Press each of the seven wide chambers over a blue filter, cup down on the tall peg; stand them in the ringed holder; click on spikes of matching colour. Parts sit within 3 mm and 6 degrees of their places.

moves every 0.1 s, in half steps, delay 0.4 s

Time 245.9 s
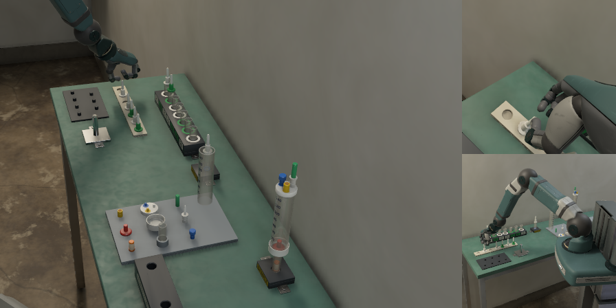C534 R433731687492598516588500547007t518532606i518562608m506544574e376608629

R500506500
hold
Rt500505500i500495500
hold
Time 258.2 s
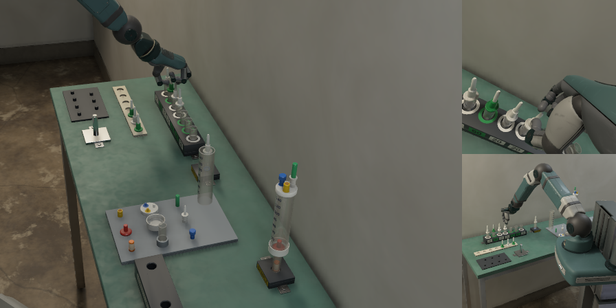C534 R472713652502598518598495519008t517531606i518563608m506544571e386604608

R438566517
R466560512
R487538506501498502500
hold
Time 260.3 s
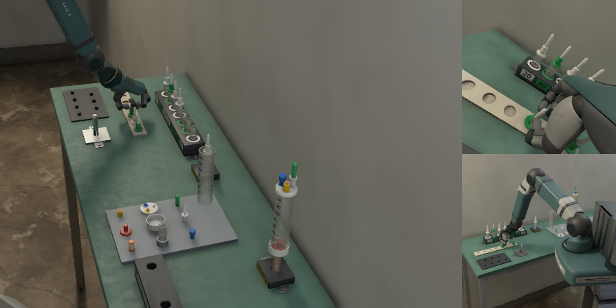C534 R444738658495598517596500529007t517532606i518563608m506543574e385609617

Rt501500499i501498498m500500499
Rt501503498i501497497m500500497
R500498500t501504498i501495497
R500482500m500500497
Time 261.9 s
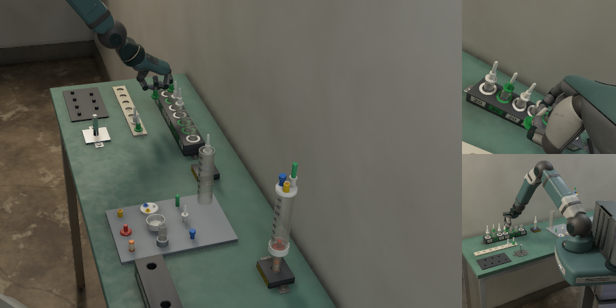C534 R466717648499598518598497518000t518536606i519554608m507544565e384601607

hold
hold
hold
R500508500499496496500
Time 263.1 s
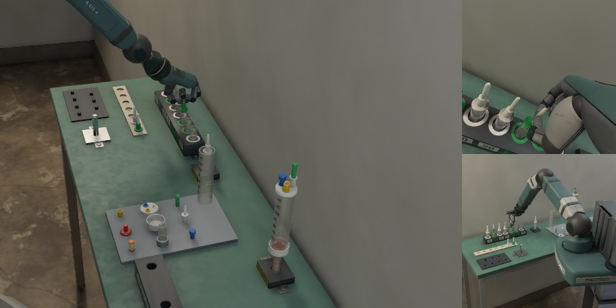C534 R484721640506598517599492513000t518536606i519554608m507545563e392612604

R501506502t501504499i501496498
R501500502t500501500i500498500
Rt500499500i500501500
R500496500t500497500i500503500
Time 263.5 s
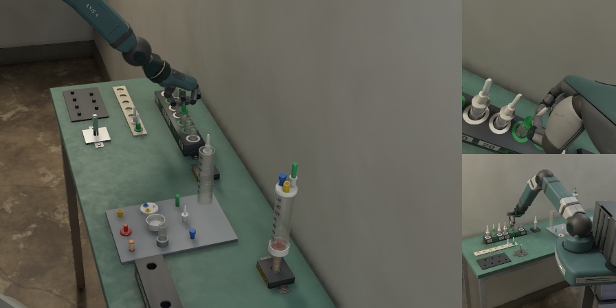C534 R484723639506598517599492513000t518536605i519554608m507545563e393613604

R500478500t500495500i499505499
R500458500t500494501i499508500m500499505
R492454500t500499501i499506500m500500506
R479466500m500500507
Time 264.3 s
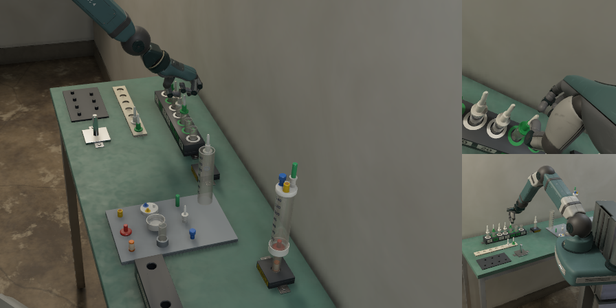C534 R482715640506598517599492513008t517530606i518562608m507544568e390608603

R408546498501500510500
R421560499500498508500
R446564498500500506500
R471558500
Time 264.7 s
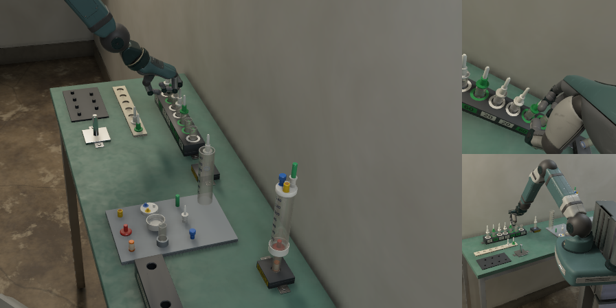C534 R466715638503599517599495514007t518531607i518563608m507543573e385599603

R490536501
hold
hold
hold
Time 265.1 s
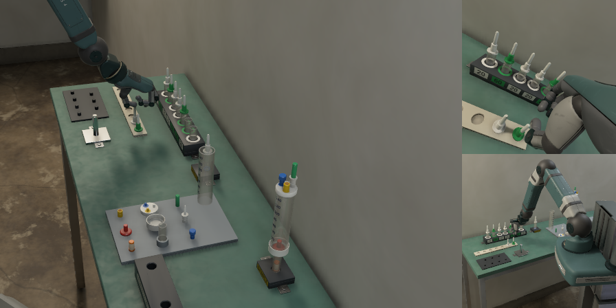C534 R453725638498598517599499515007t518531607i518563608m507543574e384599605

R502514501
R502526501
R502536501
R502536501
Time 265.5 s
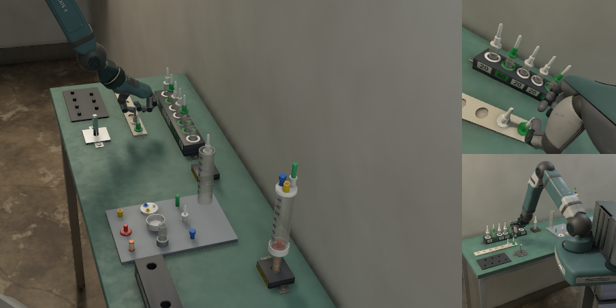C534 R451729638498598517599500515007t518531607i518563608m507543574e385601605

R500532500
R500524500
R500512500500500500500
R500506500
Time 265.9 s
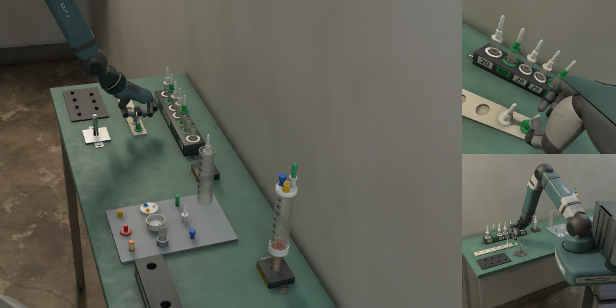C534 R451734638497598517599500515007t518531607i518563608m507543574e387604606

hold
Rt500505500i501495500
hold
Ri501495500
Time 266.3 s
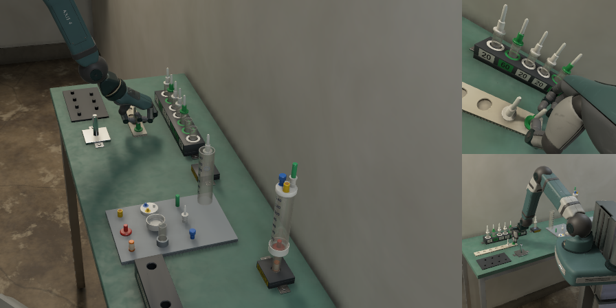C534 R451738638497598517599500515007t518531607i518563608m507543574e389608607

Ri500495500
Ri500495500
Rt500497500i500499500
Rt500499499i500499499m500500499
Rt501503497i501498497m500500497
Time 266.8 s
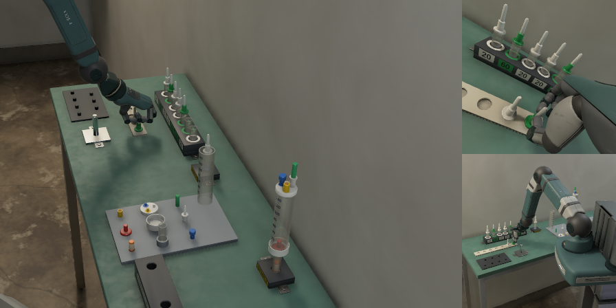C534 R451738638497598517599500515000t518536607i519558608m507543574e389608607

Rt501506497i501494497
Rm500500497
R502490499m500500497
R502470499m500500497
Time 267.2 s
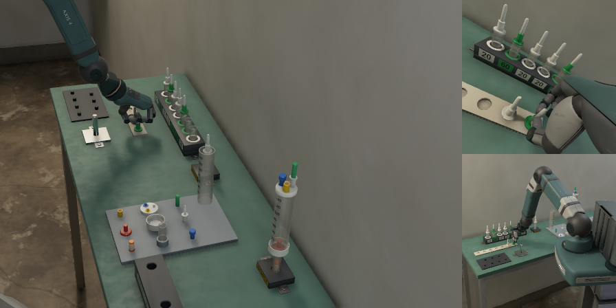C534 R451738638497598517599500515000t517534606i519555608m507543574e389608607

R516446498t500505498m500500497
R539426491499504498500i501495497m500500497
R566424484501506498500
R592440479501508496500m500500497
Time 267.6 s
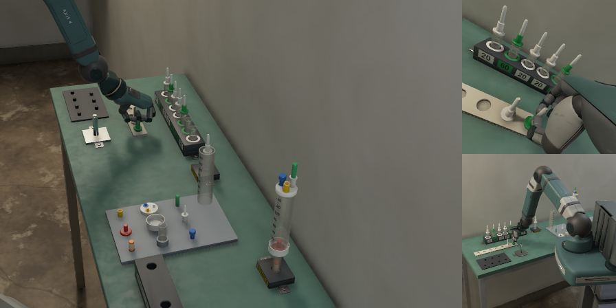C534 R451738638497598517599500515000t518536606i519554607m507544570e389607607

R605462475501508496500
R611482473501510496500
R603494476501508496500m500501498
R585502478499506498500
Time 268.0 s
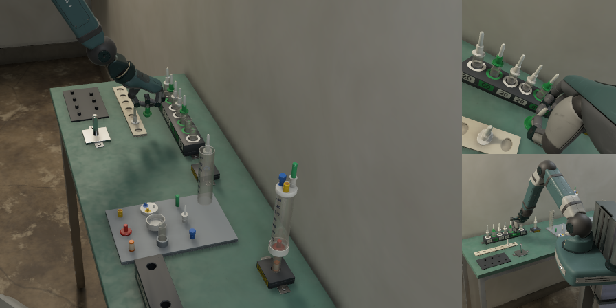C534 R461722636499598518599499511000t518536606i519554607m507544566e385600603

R556506485499504498500
R525506491
hold
hold
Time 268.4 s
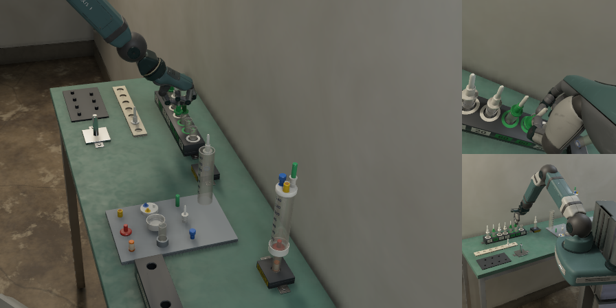C534 R483718631503598518600496506000t518536606i519554607m507544564e390606600

R502502499
hold
R500506500499500498500
R499510502499498496500
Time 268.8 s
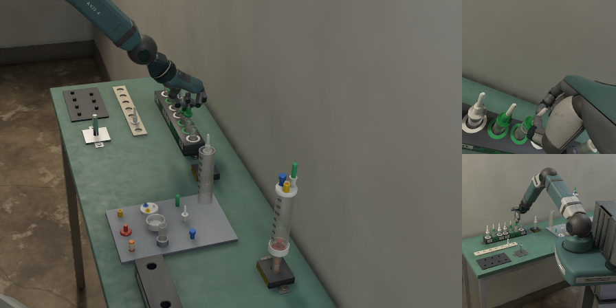C534 R487719629504598517600496504000t518536606i519554607m507545563e393611599

R499516502499496496500
R501518502
R500520500
R500520500
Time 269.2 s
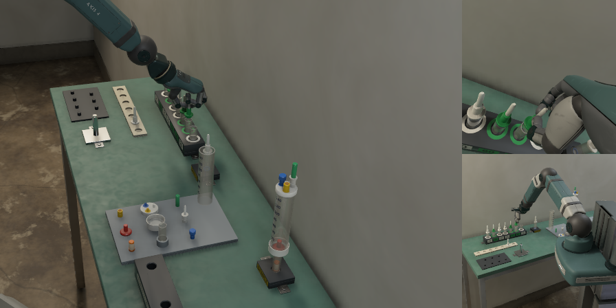C534 R488719629505598517600495504000t518536606i519554607m507545563e393611599

R498518501
R498514501500500500500
hold
hold
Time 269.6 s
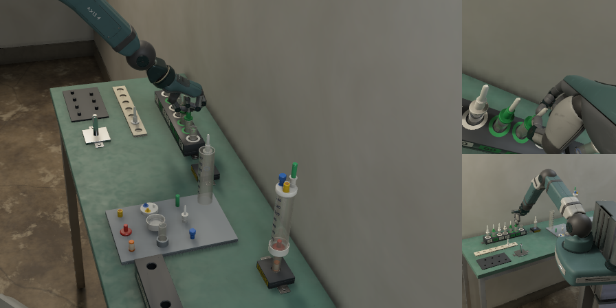C534 R488722629506598517600493506000t518536606i519554607m507545563e394613599

R500506500t500502500i500497499
R501500502t500500501i500499500
Rt500498500i500502500
R500496500t500496500i499505500
R500480500t500495501
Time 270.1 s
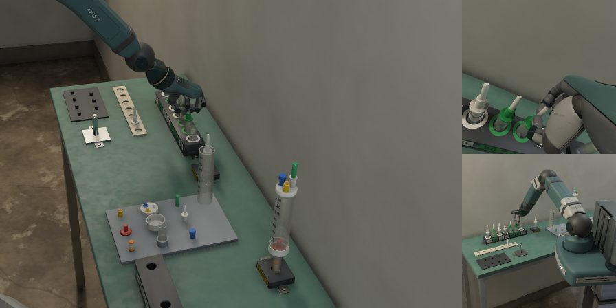C534 R487723629506598517600492506000t518536605i519555607m507545563e394614599

R500460500t500497500i499505500m500500502
R497456503t500499500m500499506
R488466508500498500500m500498507
R462484519501496502500i500501500m499499507
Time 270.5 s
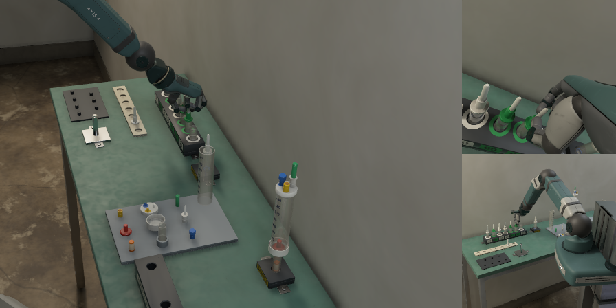C534 R487722630506598517600493506002t517534606i519557607m507545563e394613599

R438500530499494504500m499500505
R421514538499492504500
R414522542499490504500m500500502
R412530543500490506500m500501502
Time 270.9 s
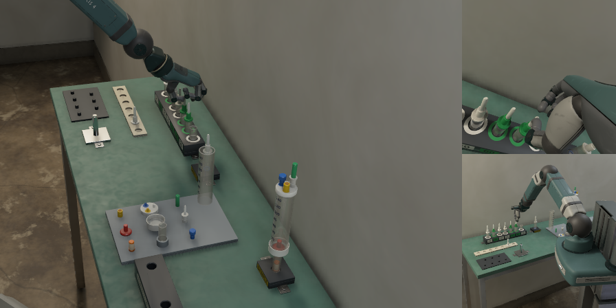C534 R486714630506598517600493506006t517531606i518562607m507543568e391607599

R412536543500490506500
R417544544500490506500
R422548540500490506500
R438548532499492504500
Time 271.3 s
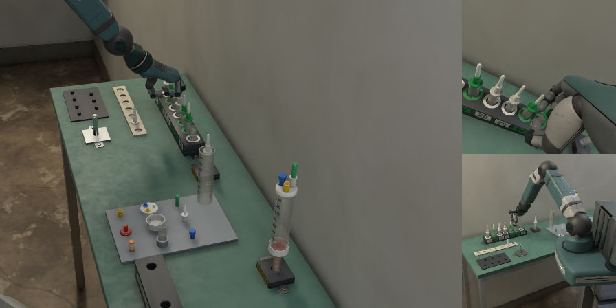C534 R469717638502598517599496513007t517531606i518562607m506543573e386601602

R456540522501494502500
R478524512
hold
hold
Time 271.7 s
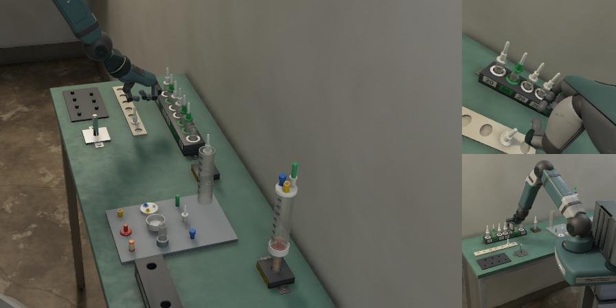C534 R452725646497599517598500520007t517531606i518562607m506544574e383600608

hold
R502514501
R501526502
R501536502
R501538502
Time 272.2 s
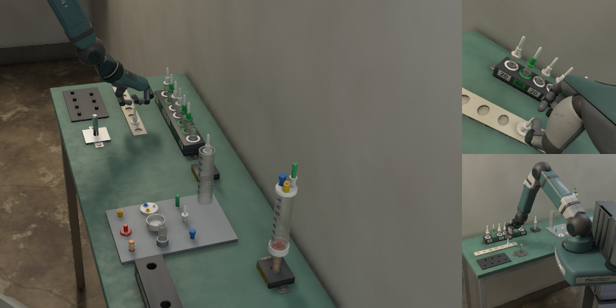C534 R448729648496598517598500522007t517531606i518562607m506544574e384602610

R502532499
R502524499
R502512499
R500506500
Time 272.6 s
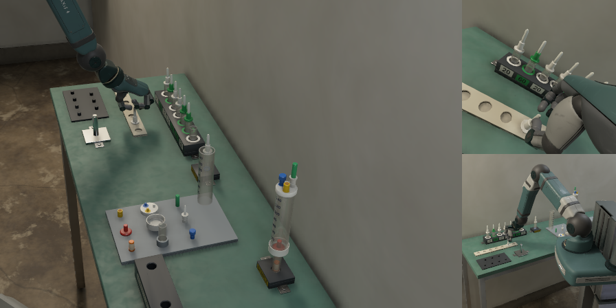C534 R448733648496598517598500522007t517531606i518562607m506544574e385605611

hold
Rt500504500i500495500
hold
hold
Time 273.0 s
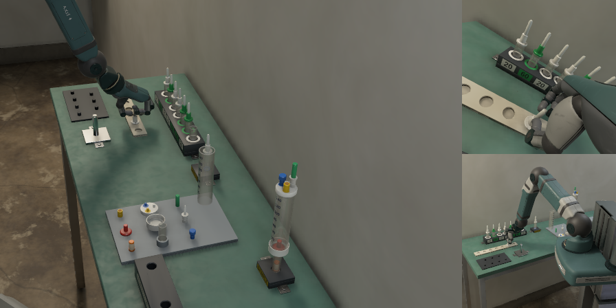C534 R448738648496598517598500522007t517531606i518562607m506544574e387609612

Rt500502500i500495500
hold
Rt500497500i501495500
Rt500499500i500499499
Rt501502499i501498498m500500498
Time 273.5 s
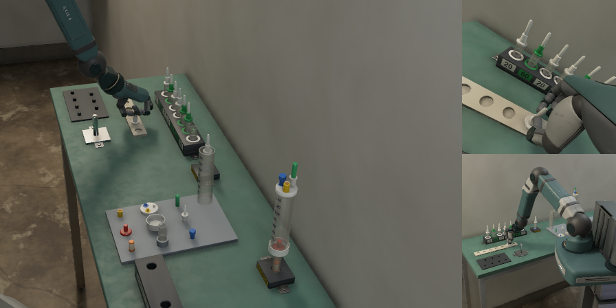C534 R448738648496598517598500522001t517535606i518558608m506544574e387609612

Rt501506497i501497497m500500497
Rm500500497
R500492500t500505498i500495498m500500497
R500474500m500500497
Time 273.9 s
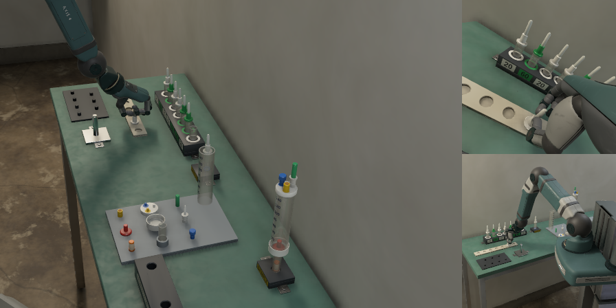C534 R448738648496598517598500522000t517534606i519555608m506544574e387609612

R509450495m500500497
R523428485500504500500t501505498i501495498m500500497
R541422474500508500500m500500497
R560428461499510498500
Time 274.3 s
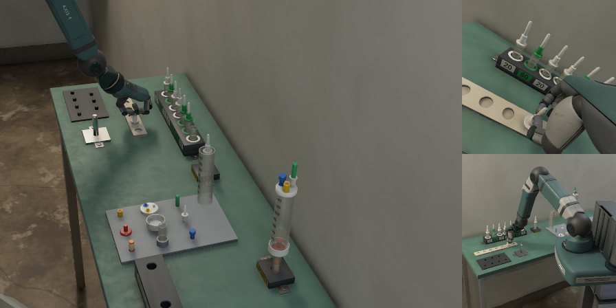C534 R448737648496598517598500522000t518536605i519554607m506544570e387608612

R575446450499512498500m500500497
R584462445501514498500
R588478442501514498500
R591488438501514496500m500501498
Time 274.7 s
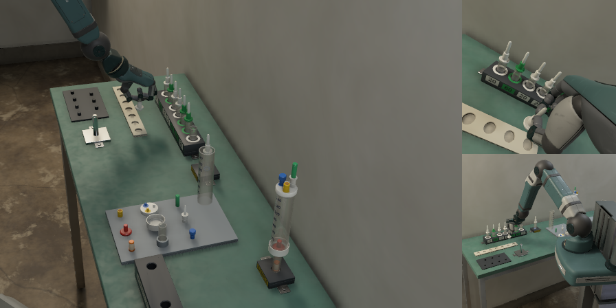C534 R454722644497598517598499518000t518536606i519554608m506544567e383599608

R591500438499514496500
R591510438499514496500
R578520445499512498500
R561526458499508498500
